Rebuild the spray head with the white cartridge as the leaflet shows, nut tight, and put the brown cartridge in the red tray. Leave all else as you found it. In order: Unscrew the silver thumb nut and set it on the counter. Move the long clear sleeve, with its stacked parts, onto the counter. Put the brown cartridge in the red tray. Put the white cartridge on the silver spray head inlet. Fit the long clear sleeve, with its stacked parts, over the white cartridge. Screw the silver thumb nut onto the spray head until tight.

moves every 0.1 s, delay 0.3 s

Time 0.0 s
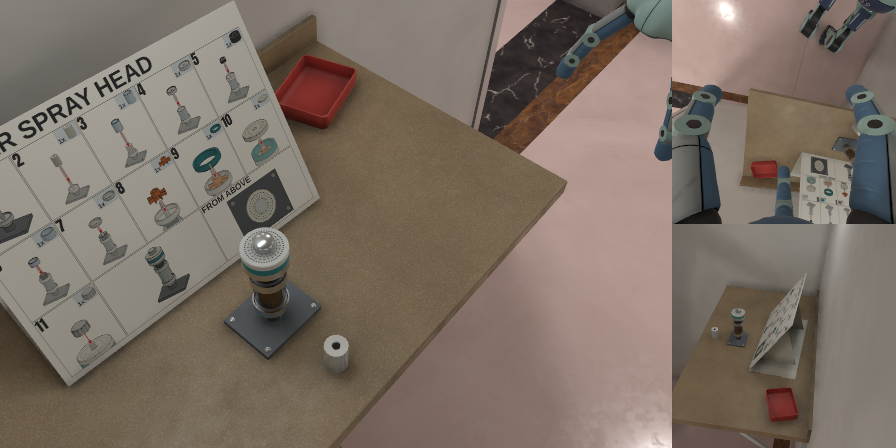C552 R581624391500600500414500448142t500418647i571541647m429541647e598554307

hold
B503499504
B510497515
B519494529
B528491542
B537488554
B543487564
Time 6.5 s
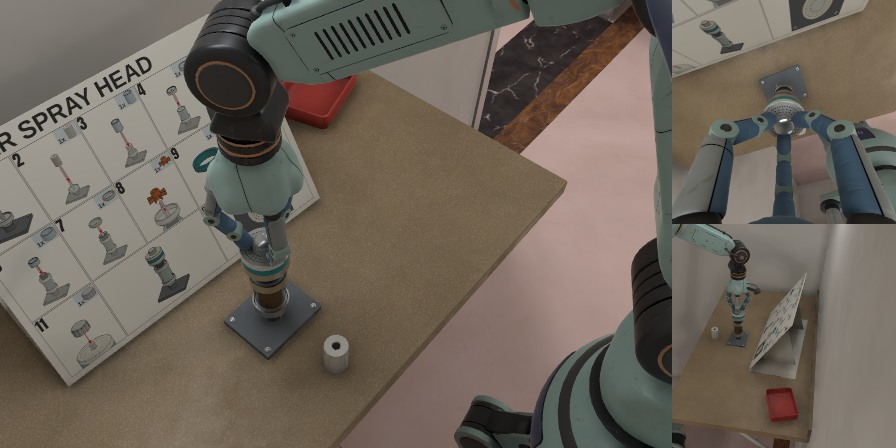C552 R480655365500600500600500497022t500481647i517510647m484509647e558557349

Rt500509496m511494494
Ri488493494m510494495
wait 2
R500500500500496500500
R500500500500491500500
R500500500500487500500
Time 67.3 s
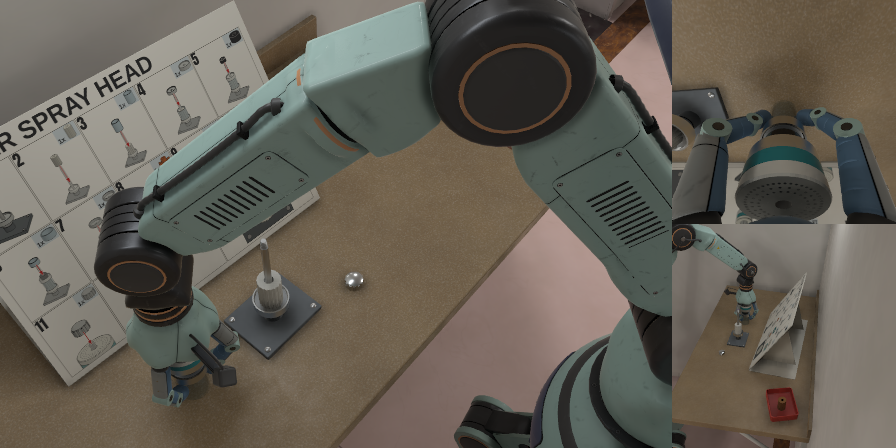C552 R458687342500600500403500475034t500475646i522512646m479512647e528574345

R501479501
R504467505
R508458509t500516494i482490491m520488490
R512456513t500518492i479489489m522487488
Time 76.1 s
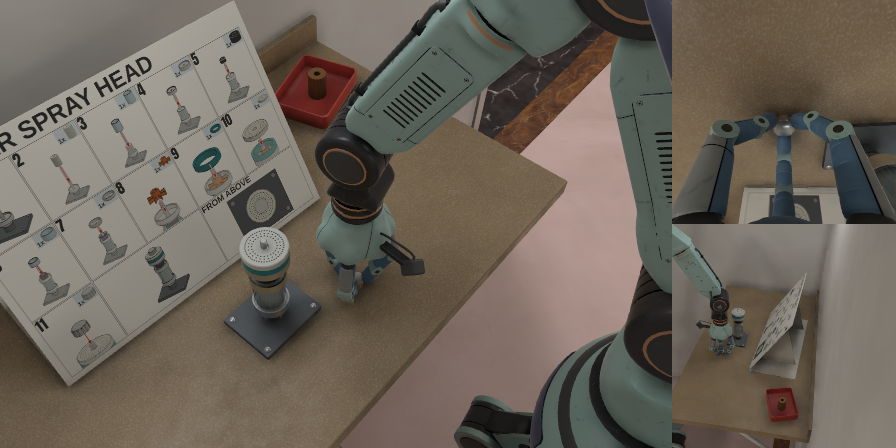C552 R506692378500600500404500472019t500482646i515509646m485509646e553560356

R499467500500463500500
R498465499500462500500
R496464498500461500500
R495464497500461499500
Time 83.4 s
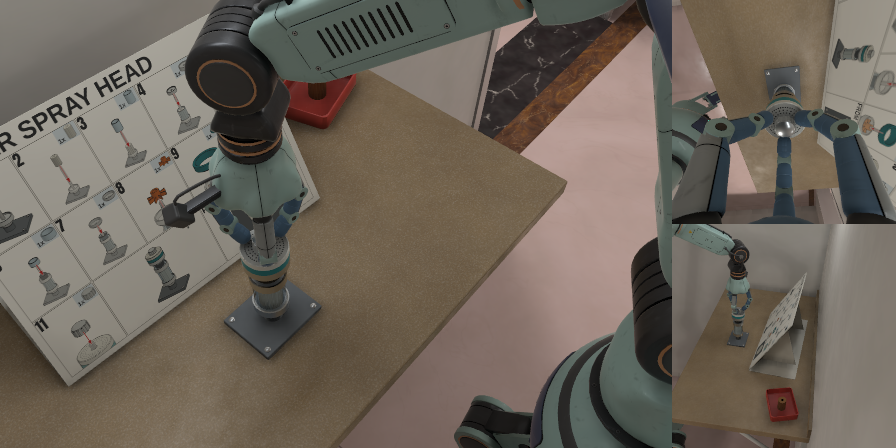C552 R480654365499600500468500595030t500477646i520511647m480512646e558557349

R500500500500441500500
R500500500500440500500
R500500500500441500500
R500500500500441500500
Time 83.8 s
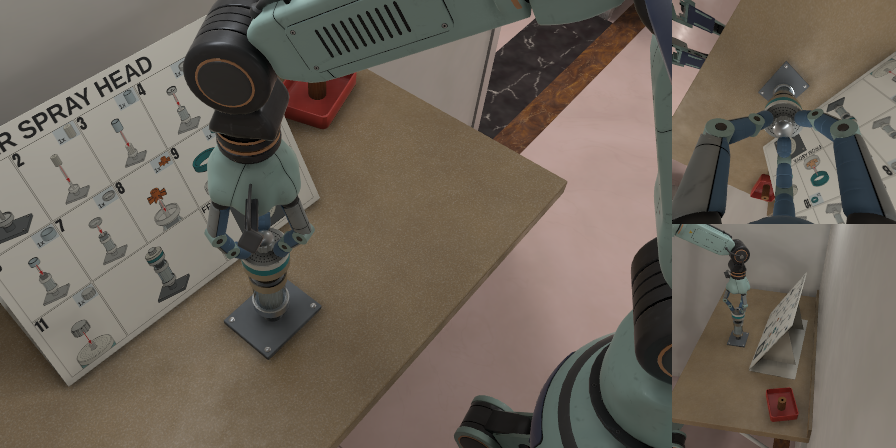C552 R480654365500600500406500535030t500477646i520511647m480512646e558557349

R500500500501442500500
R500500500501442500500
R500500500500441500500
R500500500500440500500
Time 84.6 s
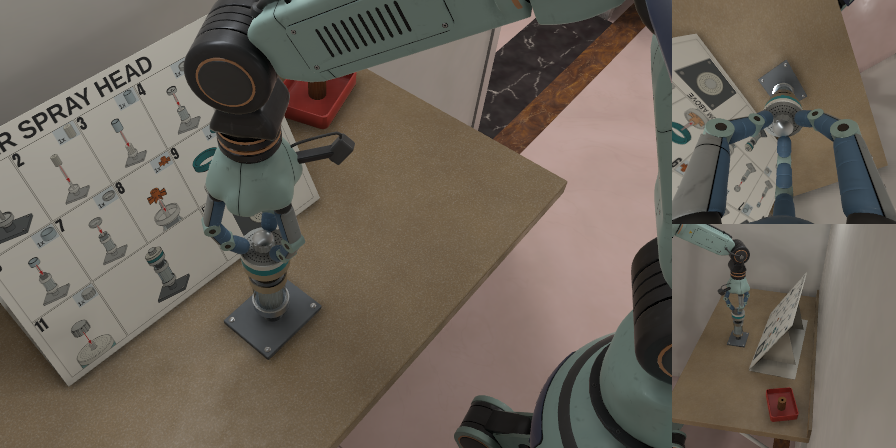C552 R480654365500600499476499403030t500477646i520511647m480512646e558557349

R500500500500444500500t500505500i495497500m504497500
R500500500500458500500
R500500500500475500500t500505500i495497499
R500500500500492500500t500501500i499499499m504498500
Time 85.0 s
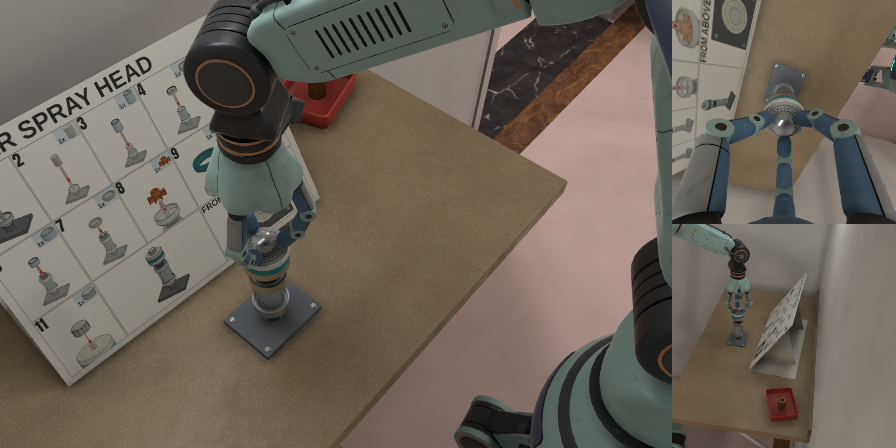C552 R480654365500600500560500420030t500477646i520511647m480512646e558557349

R500500500500508500500t500499500m504498500
R500500500500530500500t500503499i496497498m502499499
R500500500500550500500t500508497i490494496m507496496
R500501500500558500500t500511496i486493494m510493494
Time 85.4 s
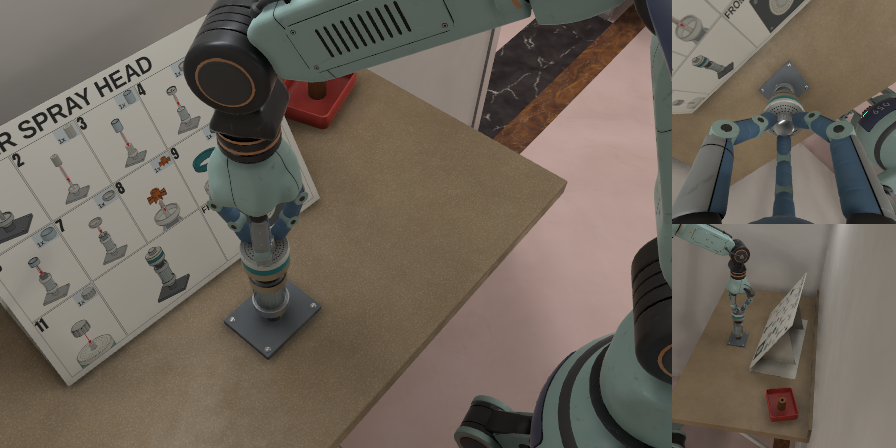C552 R480654366500600500592500461022t500481647i516510647m484509647e558557349

R500500500500559500500t500511495i485493493m511492493
R500500500500559500500t500512494i485492492m513491492
R500500500500559500500t500513494i485492492m513491492
R500500500500559500500
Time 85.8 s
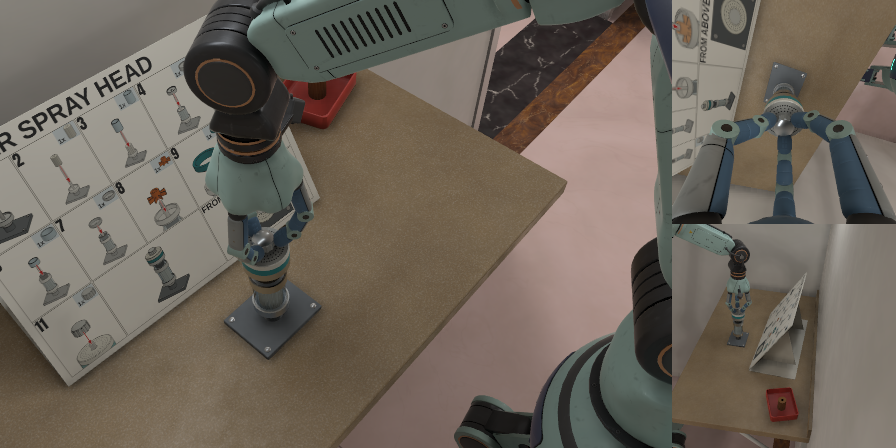C552 R480654366500600500551500414020t500482647i516509647m486509646e558557349

R500500499500560500500
R500500499500558500500
R500500500499559501500
R500500500499560501500
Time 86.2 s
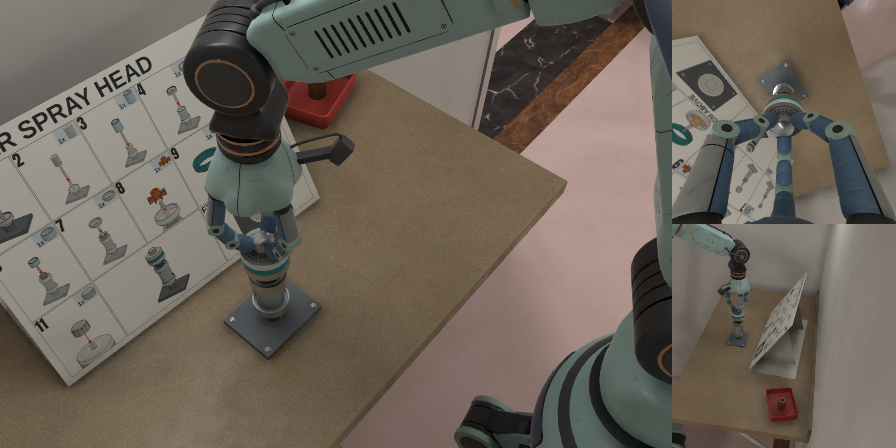C552 R480654366500600500475500403019t500482646i515509646m485509646e558557349

R500500499500559500500
R500500499500560500500
R500500499500558500500m514490491
R500500500499558500500
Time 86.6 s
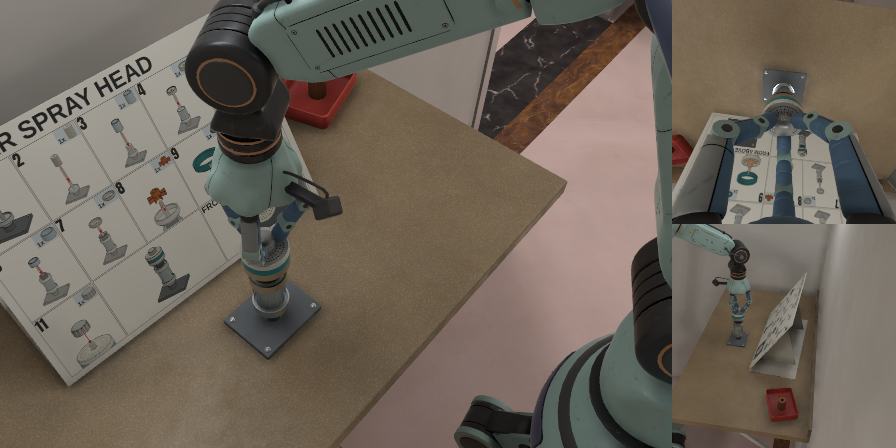C552 R480654366499600500405499469019t500482646i514509646m485509646e558557349

R500500500499560500500
R500500499500559500500
R500500499500559500500
R500500499500558500500
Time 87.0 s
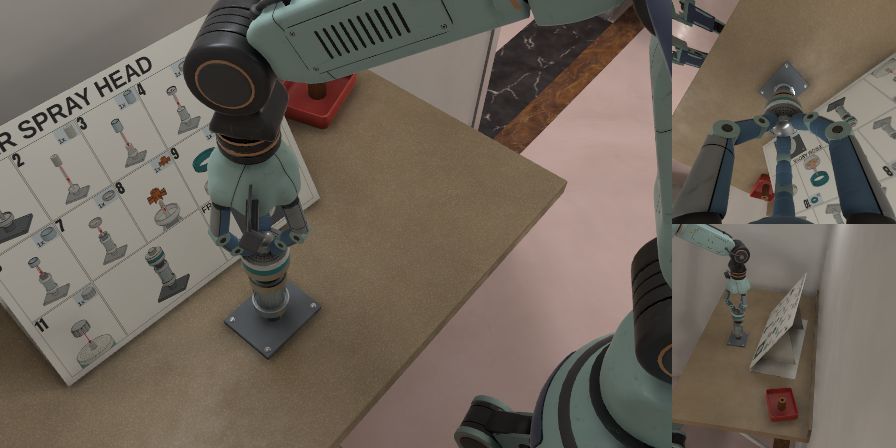C552 R480654366500600500416500555019t500482646i514509646m484508646e558557349

R500500499500558500500
R500500499500558500500
R500500499500559500500
R500500499500560500500
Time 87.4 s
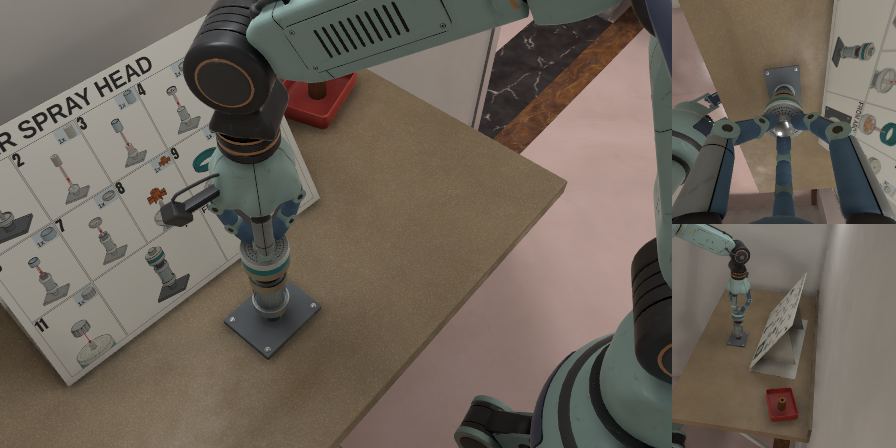C552 R480654366500600500491500600019t500483646i514510646m484509646e558557349

R500500499500559500500
R500500499500559500500
R500500499500556500500t500508496i489492494m511492494
R500500499500537500500t500503499i496497499m504497499
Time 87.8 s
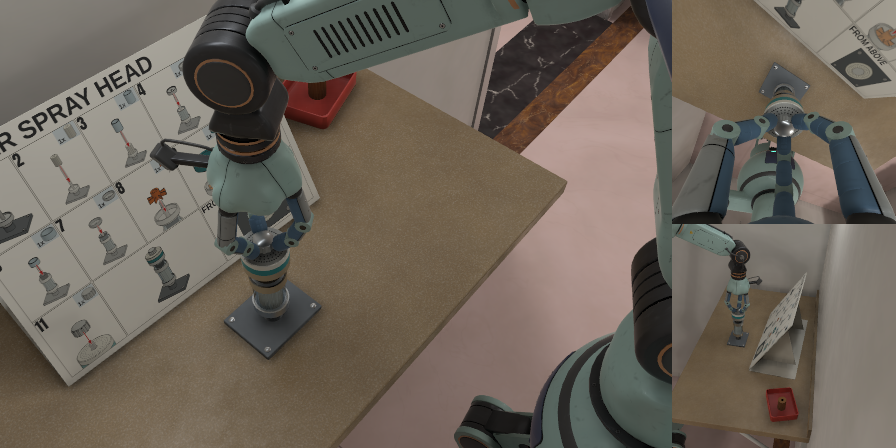C552 R480654366500600499572500569019t500483646i514510646m485509646e558557349

R500500499500517500500t500499500i501501500m499501500
Rt500497500i502502500m497501500
R500500500500501500500t500497500i502503500m496502500
R500500500m497501500
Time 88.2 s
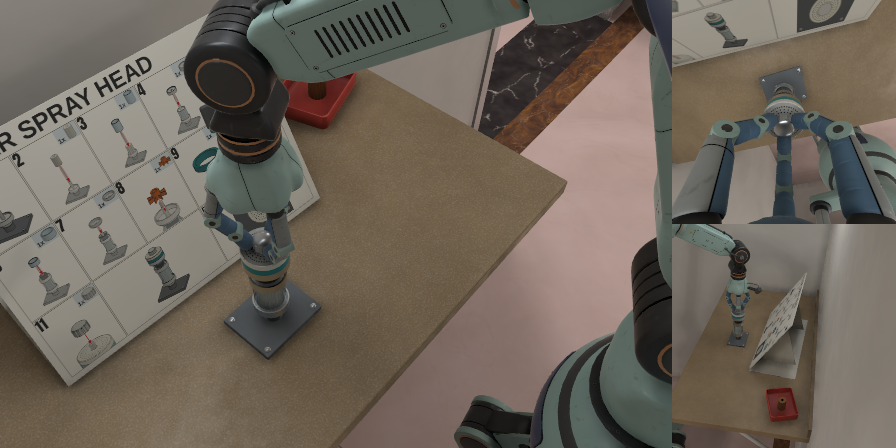C552 R480654366500600499600500502020t500482646i515509647m485509646e558557349

Ri501501500
R500500500500496500500t500499500i501500499
R500500500501475500500t500499500i501500499m499500500
R500500500501453500500t500499500i501500500
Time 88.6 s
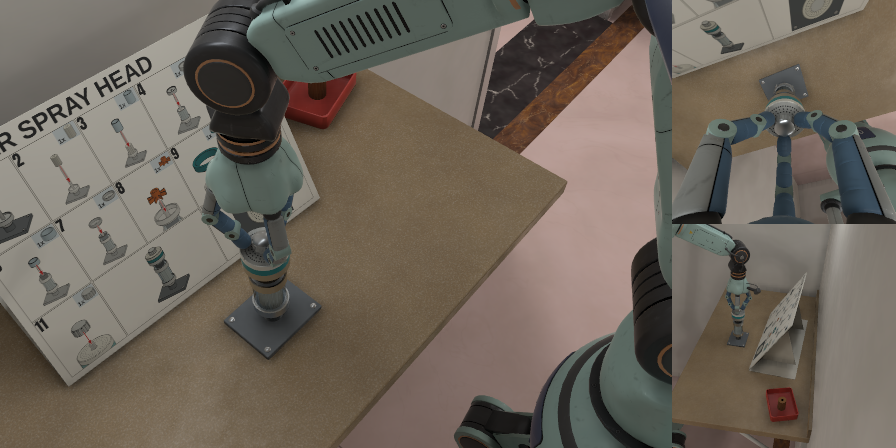C552 R480654365500600499600500496027t500479647i518512647m482511646e558557349

R500500500500443500500t500499500
R500500500500441500500
R500500500500440500500
R500500500500440500500
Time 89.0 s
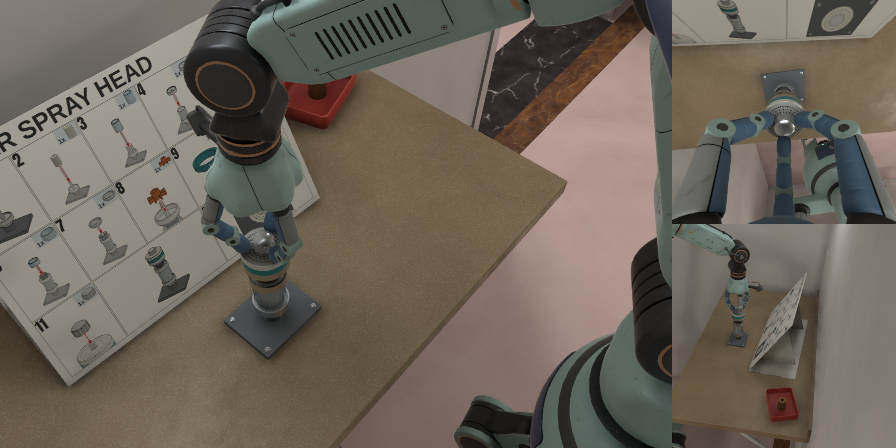C552 R480654365500600500595500532028t500478647i519512646m481511646e558557349

R500500500500441500500i500499500
R500500500500441500500
R500500500500442499500
R500500500500441499500
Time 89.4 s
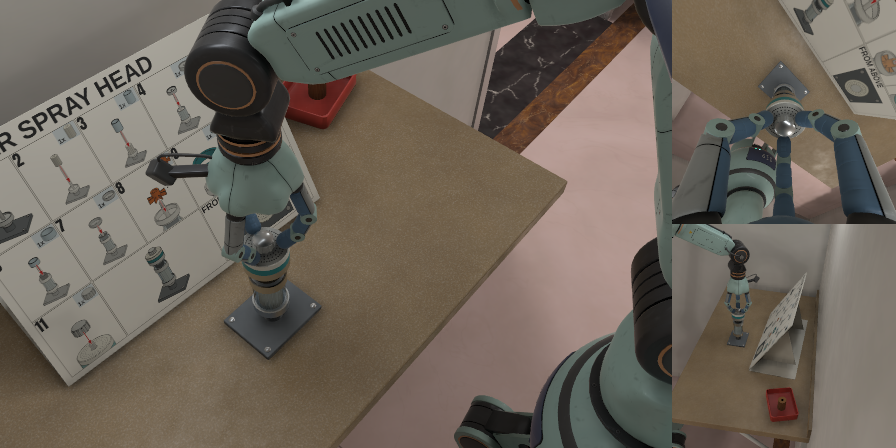C552 R480654365499600500534500594029t500477647i520512647m481511646e558557349

R500500500500441500500
R500500500500441500500
R500500500500440500500
R500500500500441500500
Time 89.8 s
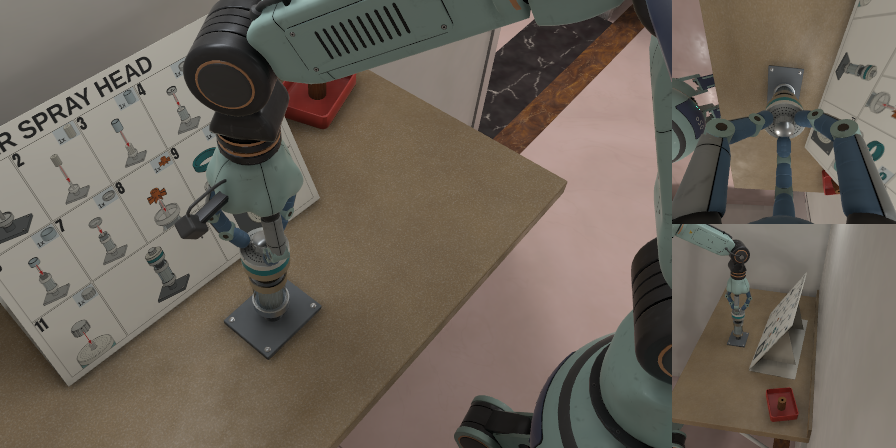C552 R480654365500600500458500591029t500477647i520511647m481511646e558557349

R500500500500440500500
R500500500500441500500
R500500500500440500500
R500500500501441500500
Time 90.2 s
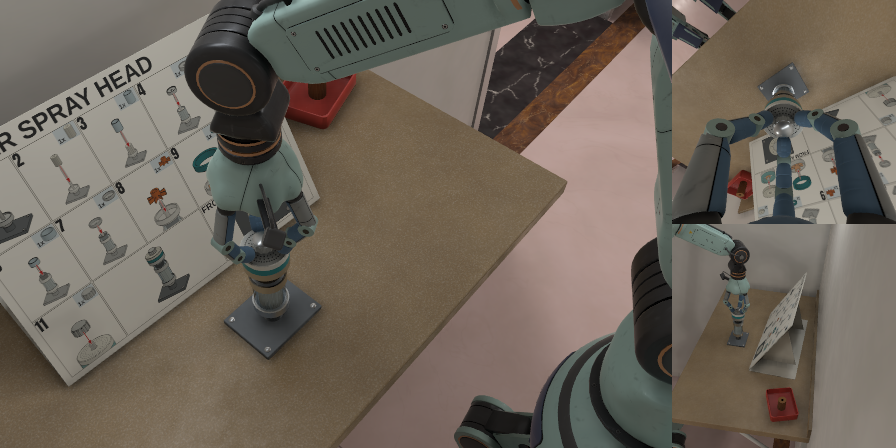C552 R480654365499600500401500514029t500477647i520511647m481511646e558557349

R500500500501441500500
R500500500500442500500
R500500500500441500500
R500500500501442500500
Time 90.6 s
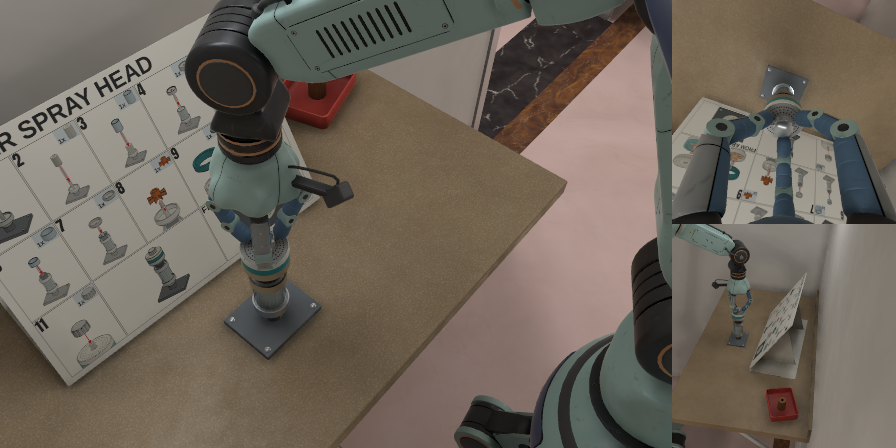C552 R480654365499600500428499431029t500477647i520511647m481511646e558557349

R500500500501441500500
R500500500500440500500
R500500500500440500500
R500500500500444500500t500505500i495497500m504498501
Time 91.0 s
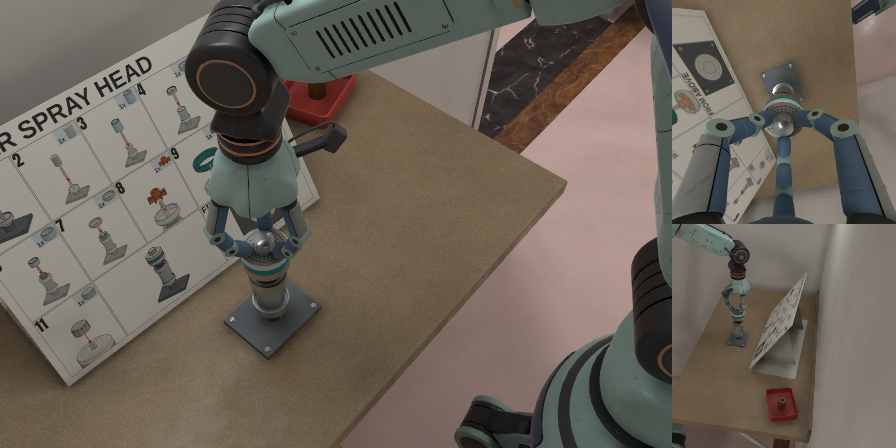C552 R480654365499600500508500400029t500477647i520511647m481511646e558557349

R500500500500458500500
R500500500500476500500t500505500i495497500m504498500
R500500500501492500500t500501500i499499500m505497500
R500500500500508500500i500499499m505497499
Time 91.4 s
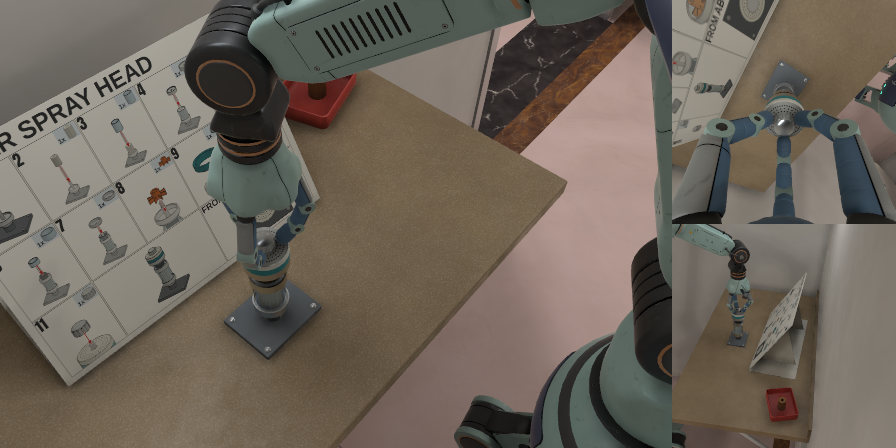C552 R480654365500600499582500443028t500478647i519511647m481511646e558557349

R500500500500530500500t500504498i495496497m504498498
R500500500500549500500t500509496i489493494m508495495
R500500500500558500500t500511495i485493493m511492493
R500500500500559500500t500512495i485493493m512492493
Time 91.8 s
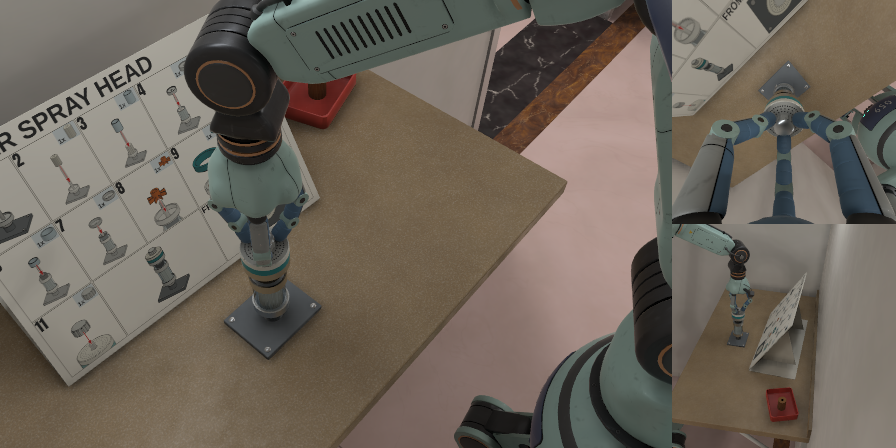C552 R480654365500600500590500456022t500480647i517510648m485509648e558557349

R500500500500559500500t500513494i484492492m513491492
R500500500500559500500i484491492m514491492
R500500500500559500500t500513494
R500500500500559500500
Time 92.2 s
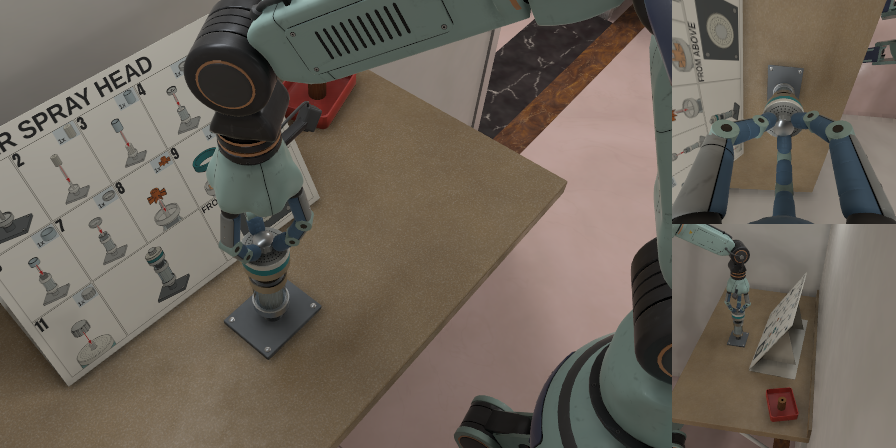C552 R480654365500600500530500405019t500482647i515509646m486509647e558557349

R500500500499559500500
R500500500499559500500
R501500500500559500500
R501500499500559500500
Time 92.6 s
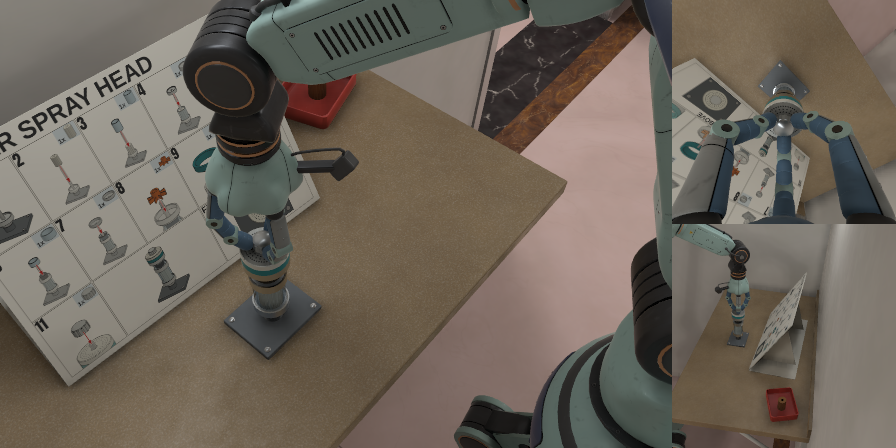C552 R480655366500600500445500417019t500482646i515509647m486509647e558557349

R500500499500559500500m514490491
R500500499500559500500
R500500499500559500500
R501500499500558500500
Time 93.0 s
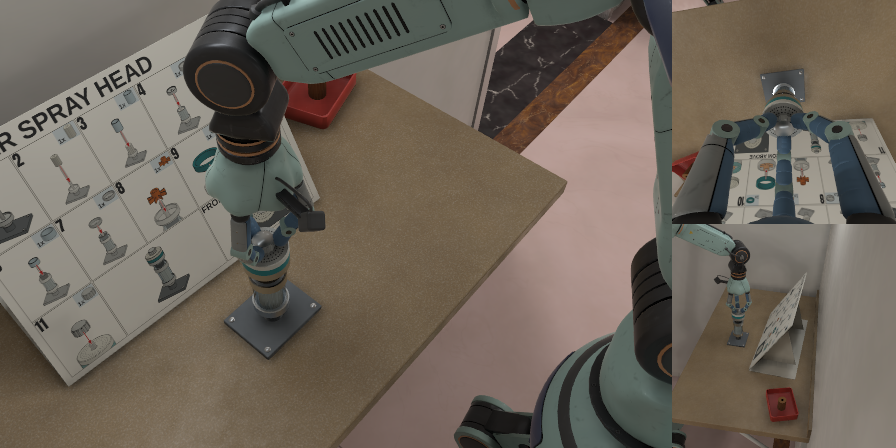C552 R480655366500600500400500491019t500482646i514509647m485509647e558557349

R501500499500559501500
R500500499500560501500
R500500499499558500500
R500500499499559500500
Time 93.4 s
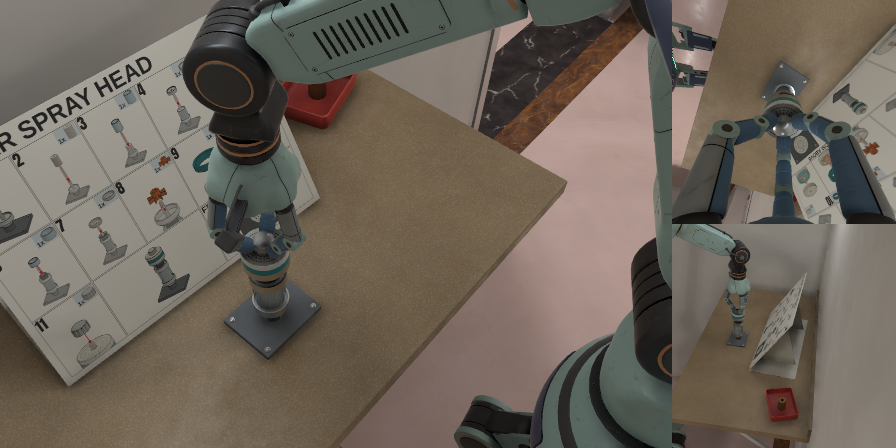C552 R480655366500600500430500572019t500482646i514510647m485508647e558557349

R500500499500560500500
R500500499500558500500
R500500499500559500500
R500500499500559500500
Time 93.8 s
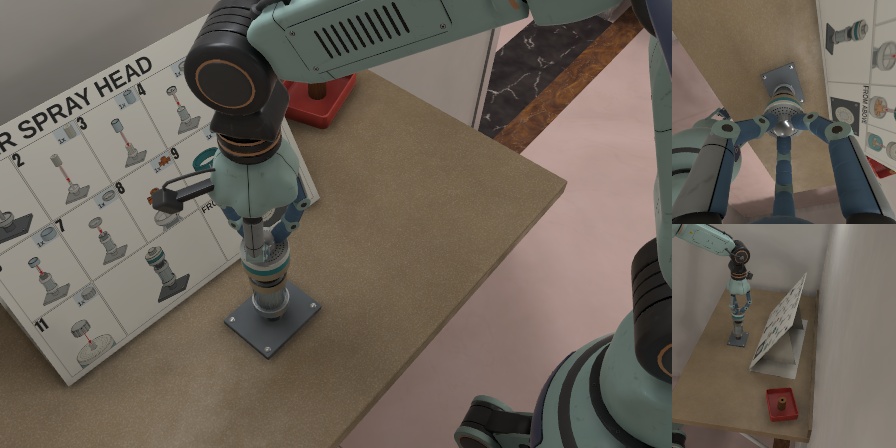C552 R480655366500600499514501599019t500483646i514510647m485509647e558557349

R500500499500559500500
R500500499500555500500t500509496i488493494m512492494
R500500499500536500500t500503499i496498498m504497498
R500500499500516500500t500499500i501501500m499501500
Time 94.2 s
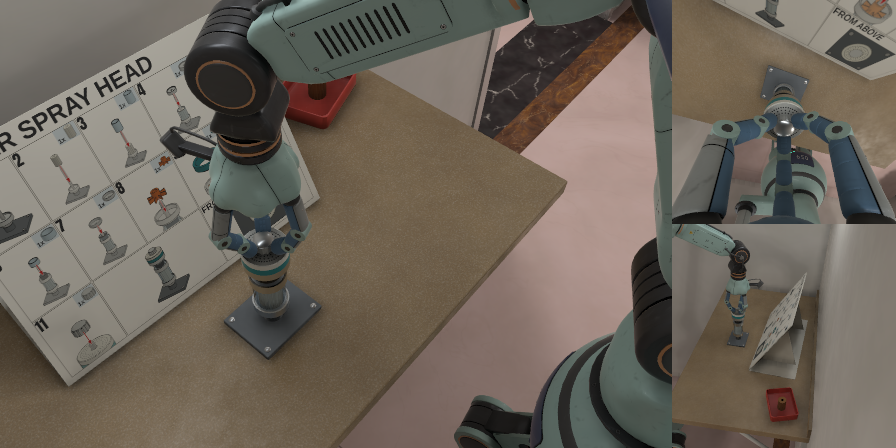C552 R480655366500600500586500552019t500483646i515509647m485509646e558557349

R499500499500506500500t500497500i502502500m497501500
Rt500496500i503502500m496502500
R500500500
Rt500499500
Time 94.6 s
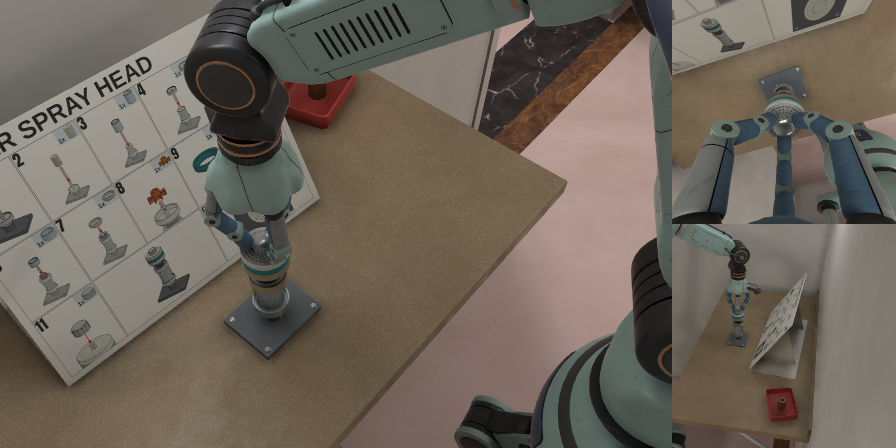C552 R480655366500600500600500498021t500481647i516510647m485509647e558557349

R500500500500495500500i501501500
R500500500500475500500i501501500m499500500
R500499500500453500500t500499500
R500499500500443500500
